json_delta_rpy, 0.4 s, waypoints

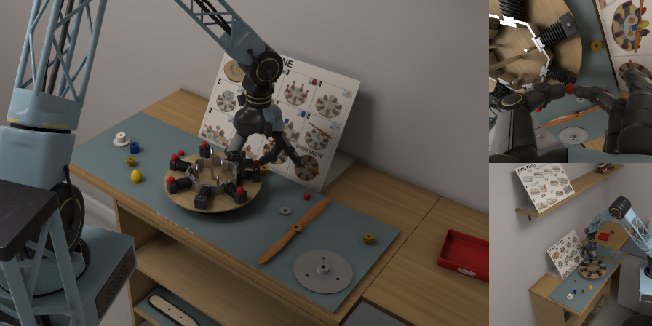R 588 -237 1000, 0 0 -100, 64 -77 0, 12, tips 0 -20 158, 30 101 173, 0 16 160, -30 106 172. Base. Camera -526 -553 1844, 77 24 -59, 31 -95 1

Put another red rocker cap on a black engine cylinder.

{"arm": {"position": {"x": -0.3, "y": -0.2, "z": -3.3}, "rotation": {"roll": 0.8, "pitch": 1.8, "yaw": 0.0}, "grip": 0.00, "thumb": {"thumb_x": 0.0, "thumb_y": 2.8, "thumb_z": -1.3}, "index": {"index_x": 0.0, "index_y": -0.3, "index_z": 0.2}, "middle": {"middle_x": 0.0, "middle_y": -3.8, "middle_z": -1.7}, "ring": {"ring_x": 0.0, "ring_y": 5.7, "ring_z": -4.1}}, "base": {"forward": -0.2, "left": 0.0, "turn_left": 0.0}}
